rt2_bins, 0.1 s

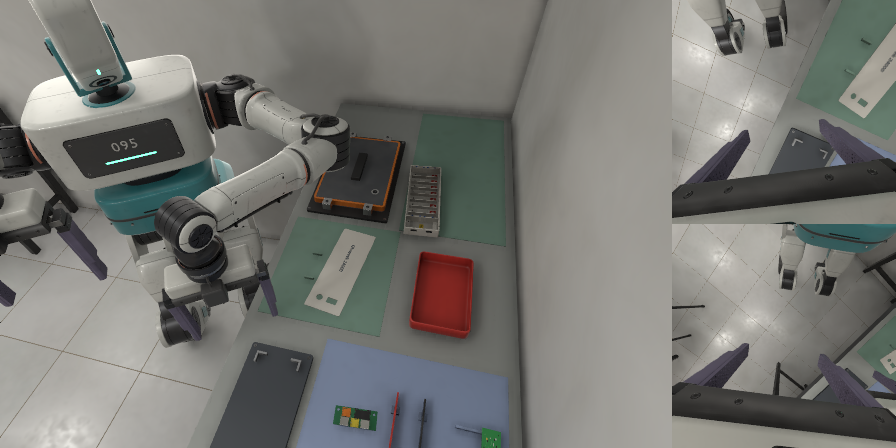R 425 -116 1011, 0 0 -100, 0 100 0, 128. L 501 126 874, 0 0 -100, 0 100 0, 128. Base. Camera 907 228 1519, -65 16 -75, 31 95 -6

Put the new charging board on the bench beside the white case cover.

0 128 128 128 128 128 128 0 128 128 128 128 128 128 0 138 128 128
